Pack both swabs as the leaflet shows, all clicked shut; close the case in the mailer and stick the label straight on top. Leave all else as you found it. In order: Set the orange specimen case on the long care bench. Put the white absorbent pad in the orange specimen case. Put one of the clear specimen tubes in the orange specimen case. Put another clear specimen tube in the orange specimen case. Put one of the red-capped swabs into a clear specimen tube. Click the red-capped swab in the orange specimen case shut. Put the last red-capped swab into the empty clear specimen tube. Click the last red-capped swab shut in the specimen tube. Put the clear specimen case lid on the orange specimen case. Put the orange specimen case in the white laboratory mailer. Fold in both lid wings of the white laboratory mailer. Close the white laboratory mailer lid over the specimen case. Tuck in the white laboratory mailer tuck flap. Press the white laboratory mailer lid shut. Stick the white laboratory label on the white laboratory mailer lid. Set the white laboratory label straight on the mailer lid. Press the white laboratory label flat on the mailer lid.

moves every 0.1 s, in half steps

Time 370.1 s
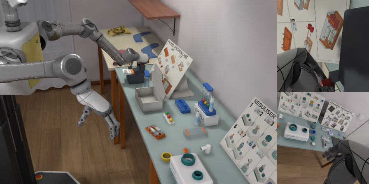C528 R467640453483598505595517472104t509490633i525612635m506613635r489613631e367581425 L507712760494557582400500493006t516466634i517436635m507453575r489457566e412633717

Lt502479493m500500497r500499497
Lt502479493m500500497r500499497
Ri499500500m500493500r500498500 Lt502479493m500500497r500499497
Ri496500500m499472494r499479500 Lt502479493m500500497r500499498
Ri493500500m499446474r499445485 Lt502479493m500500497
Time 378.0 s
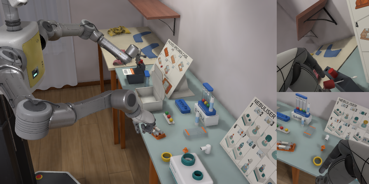C528 R504686510482596522597513520001t516538634i517563636m507547581r489544572e420621436 L498707760501591541483541410017t515473634i516426635m507453581r489456571e411635717

L498512504
L498508501
L497506500
hold
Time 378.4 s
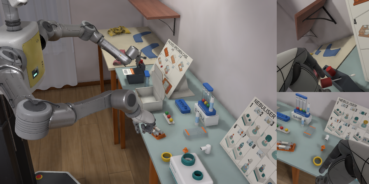C528 R504686510482596522597513520001t516538634i517563636m507547581r489544572e420621436 L498710761501591541483541410017t515473634i516426635m507453581r489456571e411637716

hold
L497496500
hold
Lt500498500i500501500
Lt501495500i500504500
Lt501495500
Lt501495500i500505500
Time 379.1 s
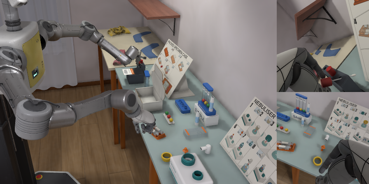C528 R504686510482596522597513520001t516538634i517563636m507547581r489544572e420621436 L498710761501591541483541410012t515469634i516429636m507453580r489456571e411637716

Lt500496500i500505500
Lt500496500i500505500
Lt501496500i501506500
Lt500496499i501505499m500500499
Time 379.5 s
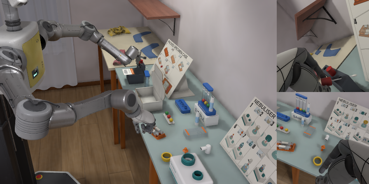C528 R504686510482596522597513520001t516538634i517563636m507547581r489544572e420621436 L498710761501591541483541410007t516466635i516433636m507453580r489456571e411637716

Lt501488496i502513495m500500497r500500498
Lt502479492i503521491m500500496r500500497
Lt502478492i503521492r500500497
Lt502477491m500500497r500500497
